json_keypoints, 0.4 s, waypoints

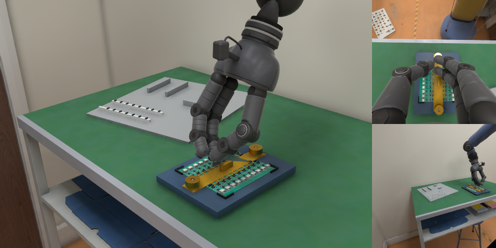R 725 -290 859, -52 -6 -85, -13 99 1, 0, tips 0 -10 176, 15 9 178, -15 10 178. Camera 390 -819 1189, 43 80 -41, 87 -50 -5
{"arm": {"points": [788.0, -282.5, 960.6, 726.4, -299.7, 858.6, 723.8, -279.9, 858.8], "thumb": [0.0, -10.3, 176.1], "index": [15.2, 9.0, 177.9], "middle": [-15.2, 9.7, 177.9]}}

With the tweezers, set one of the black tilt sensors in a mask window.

{"arm": {"points": [789.1, -281.7, 960.3, 728.0, -299.3, 858.0, 725.2, -279.5, 858.3], "thumb": [0.0, -0.3, 171.6], "index": [15.2, -0.3, 174.1], "middle": [-15.2, 1.3, 174.4]}}
